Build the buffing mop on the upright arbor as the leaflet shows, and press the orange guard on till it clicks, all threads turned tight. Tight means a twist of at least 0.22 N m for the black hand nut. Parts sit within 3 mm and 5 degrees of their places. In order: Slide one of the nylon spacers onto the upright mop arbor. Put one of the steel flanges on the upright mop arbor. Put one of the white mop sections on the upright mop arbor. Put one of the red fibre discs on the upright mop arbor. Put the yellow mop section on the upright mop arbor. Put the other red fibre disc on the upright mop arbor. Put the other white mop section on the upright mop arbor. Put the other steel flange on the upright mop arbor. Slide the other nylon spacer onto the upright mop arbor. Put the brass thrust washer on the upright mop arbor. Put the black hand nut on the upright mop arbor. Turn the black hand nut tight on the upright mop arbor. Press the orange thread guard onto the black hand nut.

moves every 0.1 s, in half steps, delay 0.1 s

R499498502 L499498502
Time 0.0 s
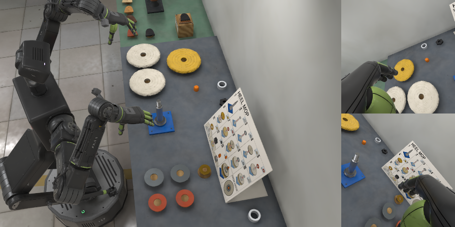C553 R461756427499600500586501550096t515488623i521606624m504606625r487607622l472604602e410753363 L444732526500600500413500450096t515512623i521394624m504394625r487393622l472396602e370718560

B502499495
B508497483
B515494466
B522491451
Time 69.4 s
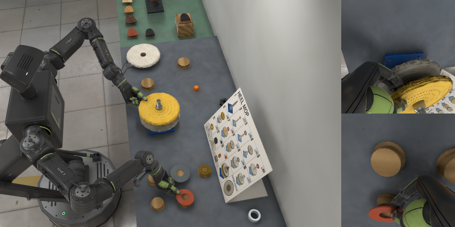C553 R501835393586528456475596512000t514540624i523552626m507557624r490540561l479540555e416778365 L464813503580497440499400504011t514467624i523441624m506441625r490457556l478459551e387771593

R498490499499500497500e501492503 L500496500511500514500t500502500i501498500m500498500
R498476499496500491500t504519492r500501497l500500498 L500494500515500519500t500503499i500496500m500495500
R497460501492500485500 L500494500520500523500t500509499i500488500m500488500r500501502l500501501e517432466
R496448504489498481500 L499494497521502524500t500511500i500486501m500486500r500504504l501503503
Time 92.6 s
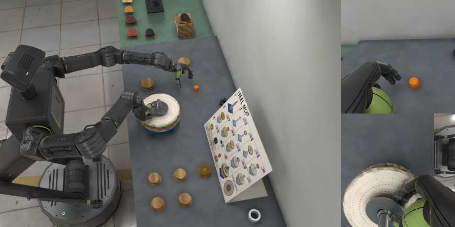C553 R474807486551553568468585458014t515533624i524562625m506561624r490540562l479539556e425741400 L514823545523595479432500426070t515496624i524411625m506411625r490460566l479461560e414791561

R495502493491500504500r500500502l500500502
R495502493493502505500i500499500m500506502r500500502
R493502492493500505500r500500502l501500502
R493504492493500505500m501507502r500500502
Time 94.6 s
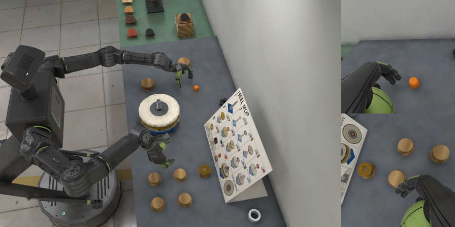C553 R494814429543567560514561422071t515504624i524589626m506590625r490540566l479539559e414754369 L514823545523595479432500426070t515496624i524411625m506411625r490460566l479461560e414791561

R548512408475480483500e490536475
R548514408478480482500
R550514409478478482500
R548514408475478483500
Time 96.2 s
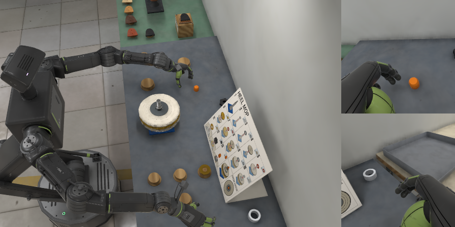C553 R528825367545579542568500426071t515504624i524589626m506590625r490540566l479539559e414773363 L514823545523595479432500426070t515496624i524411625m506411625r490460566l479461560e414791561

hold
hold
R497496505
hold
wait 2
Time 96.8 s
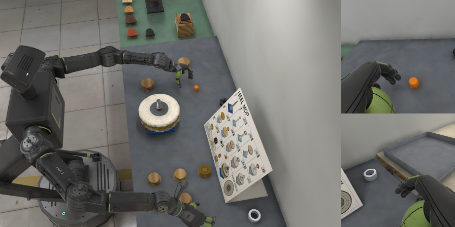C553 R528825368545579542568500426071t515504624i524589626m506590625r490540566l479539559e414773363 L514823544523595479432500426070t515496624i524411625m506411625r490460566l479461560e414791561

B503499500
L497498501 B511496500
B523492500
B535489500
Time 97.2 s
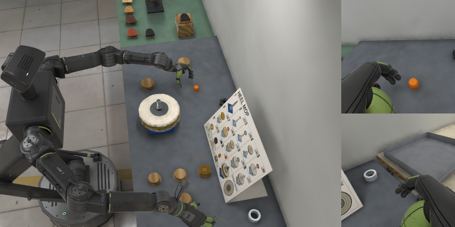C553 R530824368546579542568500426071t515504624i524589626m506590625r490540566l479539559e416773363 L515823544523595479432500426070t515496624i524411625m506411625r490460566l479461560e416791561

B543487499
B549484499
B550484500
B548485500
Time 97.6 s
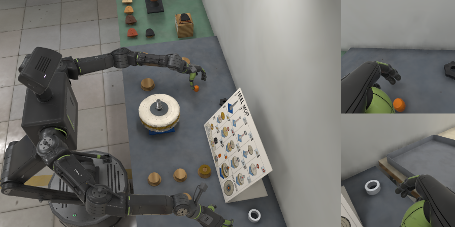C553 R549825364545579542568500426071t515504624i524589626m506590625r490540566l479539559e434773360 L535824541523595479432500427070t515496624i524411625m506411625r490460566l479461560e434791557

B543486499
B534489499
B524492500
B512496500
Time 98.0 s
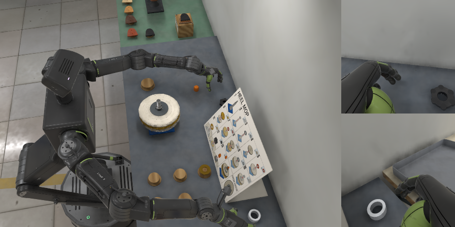C553 R569825361545579542568501426071t515504624i524589626m506590625r490540566l479539559e453773356 L555824537522595479432500427070t515496624i524411625m506411625r490460566l479461560e454791555

hold
hold
hold
hold
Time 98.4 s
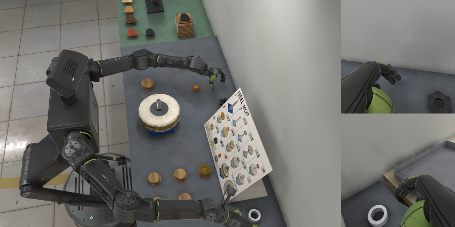C553 R571824360546579542567500426071t515504624i524589626m506590625r490540566l479539559e456773355 L557823537523595479432500427070t515496624i524411625m506411625r490460566l479461560e457791555

hold
hold
hold
hold
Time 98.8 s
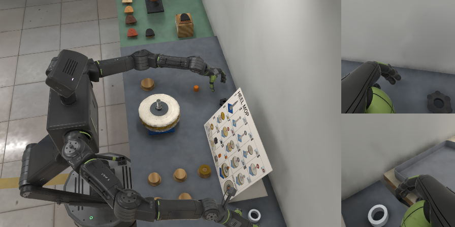C553 R571825360545579542568501426071t515504624i524589626m506590625r490540566l479539559e456773356 L558824537522595479432500427070t515496624i524411625m506411625r490460566l479461560e457791554

hold
R504506504
R511518505
R513522506498498499500
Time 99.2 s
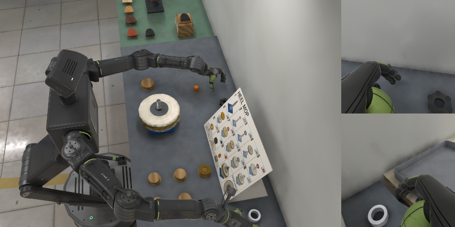C553 R572825360545579542567500426071t515504624i524589626m506590625r490540566l479539559e457774356 L557823537523595479432500427070t515496624i524411625m506411625r490460566l479461560e457791554

R512518504
R505508503
hold
hold
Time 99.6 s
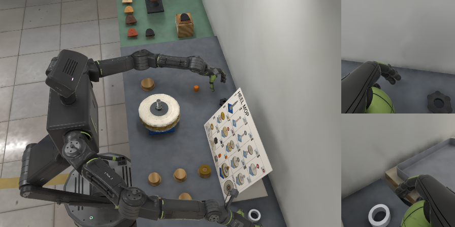C553 R574830361545579542568500427071t515504624i524589626m506590625r490540566l479539559e460776359 L558823537523595479432500427070t515496624i524411625m506411625r490460566l479461560e457791554

hold
hold
R505508512
R515522523
R521534530
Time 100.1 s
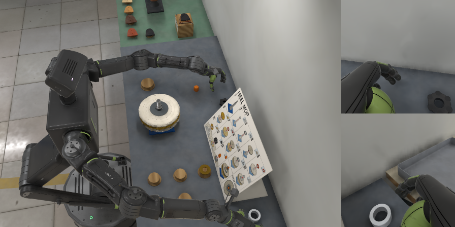C553 R576832362545579542568500427071t515504624i524589626m506590625r490540566l479539559e461777360 L557823537523595479432500427070t515496624i524411625m506411625r490460566l479461560e457791554

R523538530t500505500i500496500m500495500
R519532525
R513524518i500496500
R504510509t500505500m500498500
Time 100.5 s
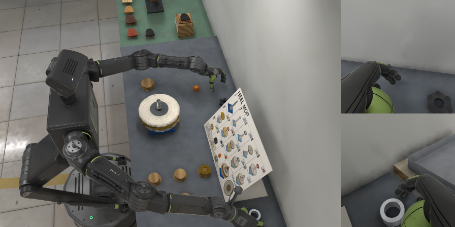C553 R581840368545579542568500427063t515508624i524586626m506586625r490540566l479539559e467782367 L558823537523595479432500427070t515496624i524411625m506411625r490460566l479461560e457791554

R498500504t500514499i500493500m500493499r500500497l500501498
Rt501522497i499489499m499489498l501500497
Rt500503500i500496500m500495500r500500501l500500501
Rt500497501m500501501r500500502l500500502
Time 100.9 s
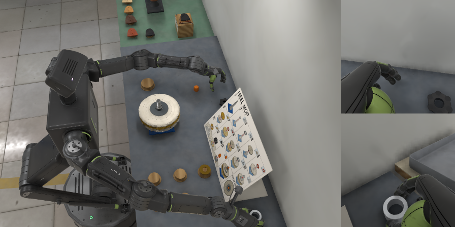C553 R581841368545579542568500427045t515520624i523579625m506580624r490540564l479539557e468784369 L557823537523595479432500427070t515496624i524411625m506411625r490460566l479461560e457791554

R496498503t500512498i500493499m500494499r500500501l500500501
Rt502530492i499485498m499487497r500500497l500500498
Rt504541485i498478495m499480494l501500497
Rt504538486r500500497
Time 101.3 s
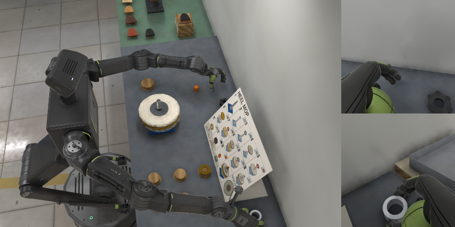C553 R581841368545579542568500427043t515521624i524579625m506578624r490540564l479539558e468784369 L558823537523595479432500427070t515496624i524411625m506411625r490460566l479461560e457791554

Rt504539486i498476495m499478494r500500497l501501497
hold
Rt504539485r500500497l500500498
R496494503i498478495m500480494r500501497l500500498
R495478502
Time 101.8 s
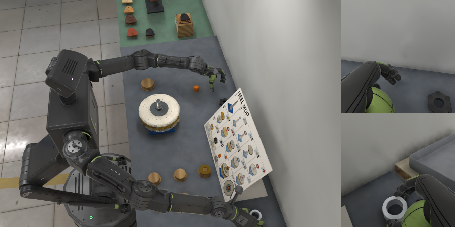C553 R581841368545579542568499427041t515521624i524577625m506577624r490540560l479540555e468784369 L557823537523595479432500427070t515496624i524411625m506411625r490460566l479461560e457791554

R490456502
R466440496500498500500i497478495r500501498l500501498
R437438491500494500500t504537487i497480496m499482495
R413446495500490500500t504531490i498484497m499485496r500501498
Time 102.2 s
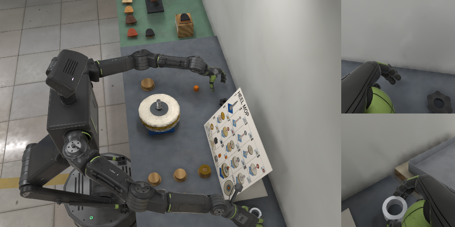C553 R579834368545579542569500427041t515520624i524577625m507577625r490541558l479540553e465778365 L558824537523595479432500427070t515496624i524411625m506411625r490460566l479461560e457791554

R402454507500486500500t504535488i498481496m499483495l500501499
R405460528502482501500t504539485i498479495m499481494r499501499
R412462550502480501500t504541484i498478495
R426466568500478500500e446492469
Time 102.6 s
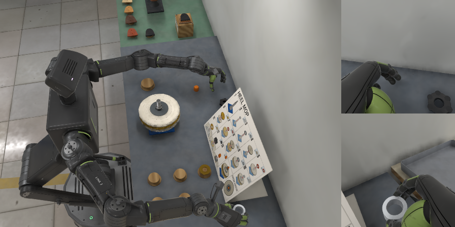C553 R559823369541579546575500434042t515520624i524577625m506577625r490542556l478541551e446772348 L557823537523595479432500427070t515496624i524411625m506411625r490460566l479461560e457791554

R435468581500478500500t504540484m500481494
R441468587499478502500r500501500
R442468589499478502500
R442470589502478501500
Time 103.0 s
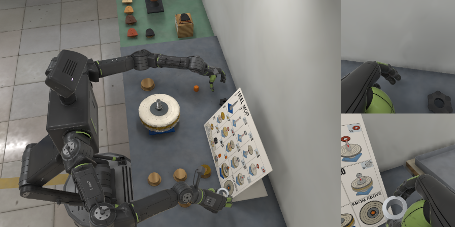C553 R544817385534579551584499446041t516521624i524577625m506577625r490543556l478542551e437771342 L557823537523595479432500427070t515496624i524411625m506411625r490460566l479461560e457792554

R444470588502478501500
R444468590500476500500
R444468590500476500500
R444470588500478500500e506482505
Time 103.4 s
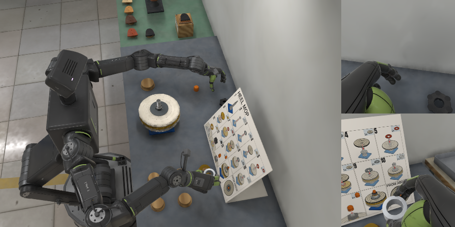C553 R532811405525579556592500460041t516521624i524577625m506577625r490543556l478542551e435771341 L557823537523595479432500427070t515496624i524411625m506411625r490460566l479461560e457792554

R444470590500480500500
R444470590500478500500
R444472588500478500500
R444470588502478501500
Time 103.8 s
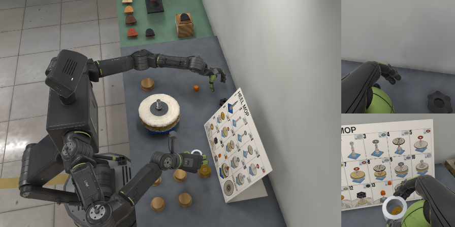C553 R519805424516579559597499475041t516521624i524577625m506577625r490543556l478542551e437767343 L557823537523595479432500427070t515496624i524411625m506411625r490460566l479461560e457791554

R443470588502478501500e525468521
R444470586500480500500
R444468590500480500500
R444470590500478500500
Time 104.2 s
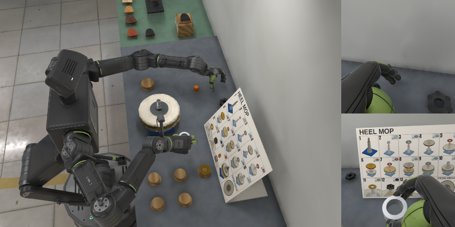C553 R507799443506579561600500491041t516521624i524577625m506577625r490543556l478542551e442761347 L558823537523595479432500427070t515496624i524411625m506411625r490460566l479461560e457791554

R444470588500478500500
R444470588500480500500e536458545
R444470588500480500500e535454551
R446470585500480500500e533458555
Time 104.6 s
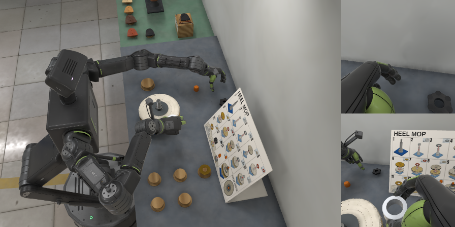C553 R494793462496579561600500506041t516521624i524577625m506577625r490543556l478542551e450753357 L558823537523595479432500427070t515496624i524411625m506411625r490460566l479461560e457791554

R449472580502480501500e529464555
R460478563502484501500
R472486542500490500500
R486490520
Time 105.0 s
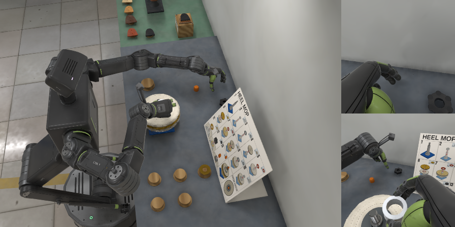C553 R484787478487579560598500520041t516521624i524577625m506577625r490543556l478542551e456745368 L557824537523595479432500427070t515496624i524411625m506411625r490460566l479461560e457792554

R494496504
hold
R498498499
hold
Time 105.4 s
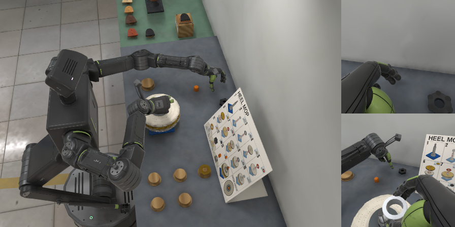C553 R482787481486579560598500522041t516521624i524577625m506577625r490543556l478542551e457743370 L557823537523595479432500427070t515496624i524411625m506411625r490460566l479461560e457791554

hold
R498500499
hold
hold
R498498499
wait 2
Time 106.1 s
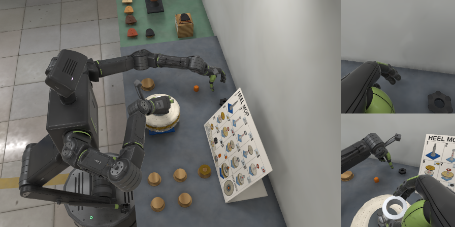C553 R482787481486579560598500522041t516521624i524577625m506577625r490543556l478542551e457744370 L557823537523595479432500427070t515496624i524411625m506411625r490460566l479461560e457791554

R493504514
R490510529498500499500
R487518543496500500500
R487524547
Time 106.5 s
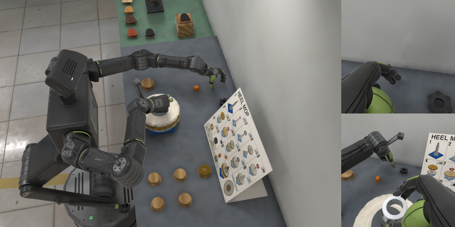C553 R481789485486580559598500522041t516521624i524577625m506577625r490543556l478542551e459743373 L557823537523595479432500427070t515496624i524411625m506411625r490460566l479461560e457791554

R490538533
R495548511i497477494e520516519
R496546498500500500500
R496536498
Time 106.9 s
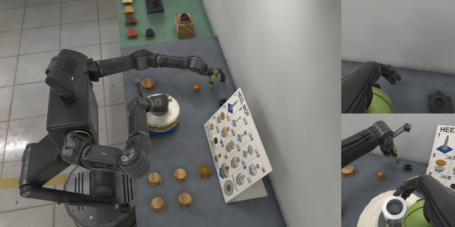C553 R479798490486580558598501522041t516521624i524577625m506577625r490543556l478542551e464744381 L558823537523595479432500427070t515496624i524411625m506411625r490460566l479461560e457791554

R498518499
hold
R498498499
hold
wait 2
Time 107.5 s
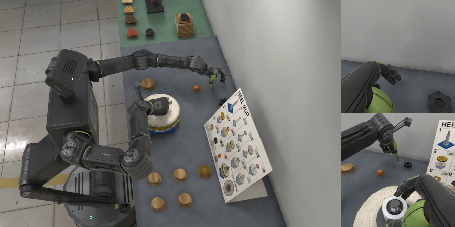C553 R479801490486580558597501522041t516521624i523577625m506577625r490543556l478542551e466746382 L557823537523595479432500427070t515496624i524411625m506411625r490460566l479461560e457791554

R497506501499500497500
R497512501
R497516501
R500518500
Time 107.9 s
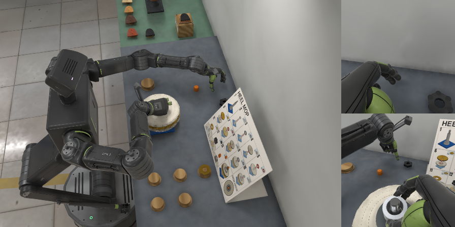C553 R479803490487581558597500522041t516521624i523577625m506577625r490543556l478542551e467747382 L557823537523595479432500427070t515496624i524411625m506411625r490460566l479461560e457791554

R500518500
R498514499
R498510499
R498506499
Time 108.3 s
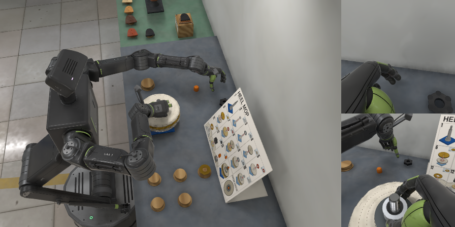C553 R479807490487581558597500522041t516521624i523577625m506577625r490543556l478542551e469750383 L558823537523595479432500427070t515496624i524411625m506411625r490460566l479461560e457791554

R498502499
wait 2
Rt501521495i499488498m500490498
Rt500501500i500499500m500499500
Rt500498500i500502500m500502500
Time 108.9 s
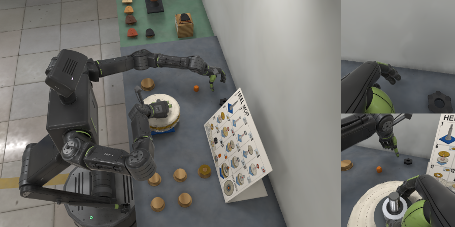C553 R479808490487581558597500522042t515520624i523577625m506577625r490543556l478542551e469751383 L557823537523595479432500427070t515496624i524411625m506411625r490460566l479461560e457791554

Rt500497500i500504500m500504500
Rt500489499i500510500m500510500r500499502l500499501
Rt500488499i500510500m500510500r500500504l501497503
Rt500493500i500504500m500505500r500499505l501498505
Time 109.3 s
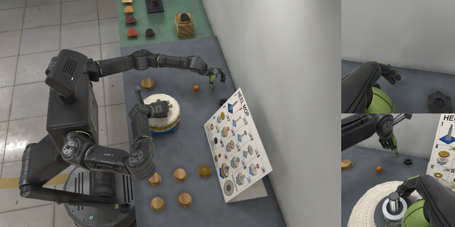C553 R479808490487581558597500522051t515516624i524582625m506581625r490543556l478541551e469751383 L557823537523595479432500427070t515496624i524411625m506411625r490460566l479461560e457791554

Rt500499500i500497500m500498500r500497505
R499490493t500497501i500501500m500502501r500497504
R500476482m500503500r500498503l500501503
R505458467r500500502
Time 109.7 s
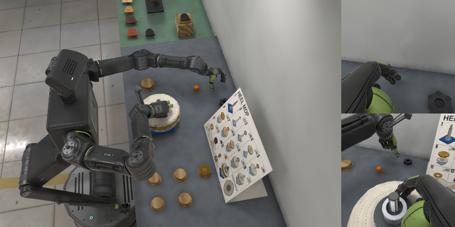C553 R480807490487581558597500522063t515508624i524585626m506586625r490540563l479539556e469751382 L557823537523595479432500427070t515496624i524411625m506411625r490460566l479461560e457791554

R511444452498502499500r500500502l500500502e455468451
R523458440494506499500t500502500i500499500m500498500l501499502
R541490431484512501500t500507500i500496500m500496500r500501500l501499500
R555518427479516503500t500503500r500501501l500500501
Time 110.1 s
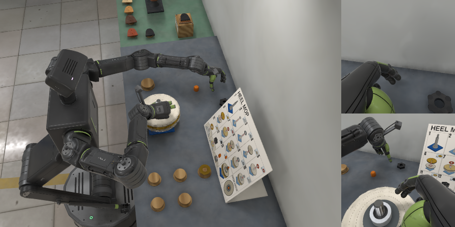C553 R483798480489582556598500520069t515505625i524589625m506589625r490540565l478539558e460746372 L557823537523595479432500427070t515496624i524411625m506411625r490460566l479461560e457791554

R560528425477516502500t500503500i500498500
R559532427477518502500t500498500r500500501l500500501e488502483
R556530428478518500500t500504500i500498500m500497500r500500499l501500500e491500491
R557530426476518499500t500499500i500500499m500499500r500499500e496504494
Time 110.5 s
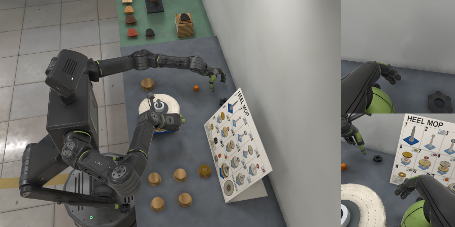C553 R496804464493590543600504508062t515509625i524585625m506586625r490540566l478539559e457747367 L558824537523595479432500427070t515496624i524411625m506411625r490460566l479461560e457791554

R557530426475518501500i500501500e502506496
R559532427477518502500i500501500m500501500r500500501e504506500
R558532429478518500500e506504505
R558530429476518499500e510508507
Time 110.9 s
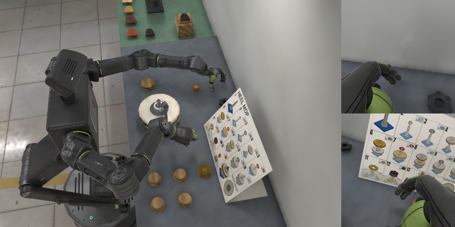C553 R510812447497596528600505493062t515508625i524586625m506585625r490540566l479539559e456748365 L557823537523595479432500427070t515496624i524411625m506411625r490460566l479461560e457791554

R558530429476520499500e518524504
R558530429478520500500e520526505
R556530432479518501500
R547524443482514500500
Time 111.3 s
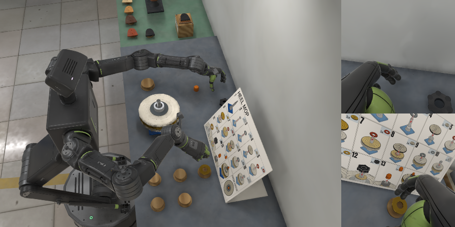C553 R523819430500599511598502479062t515508625i524585625m506585625r490540566l479539559e459752366 L558823537523595479432500427070t515496624i524411625m506411625r490460566l479461560e457791554

R532516458485510499500e514522507
R517508475489506499500e511524501
R505502489
hold
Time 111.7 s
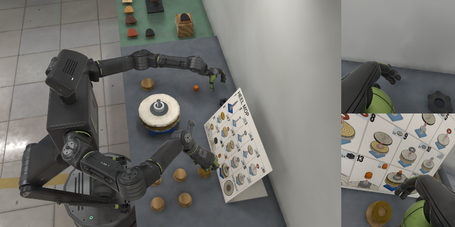C553 R531824420500600500596500471062t515508625i524585625m506585625r490540566l479539559e462756367 L558824537523595479432500427070t515496624i524411625m506411625r490460566l479461560e457791554

hold
hold
hold
R500514504
R502530505
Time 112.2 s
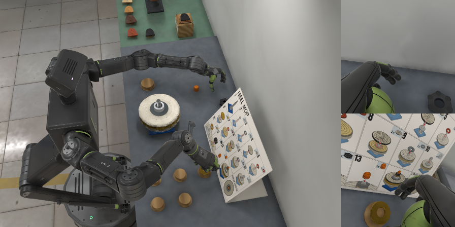C553 R532824420500600500596500471062t515508625i524585625m506585625r490540566l479539559e462756367 L557823537523595479432500427070t515496624i524411625m506411625r490460566l479461560e457791554

R502542505
R502546505
R500540504
R499530502
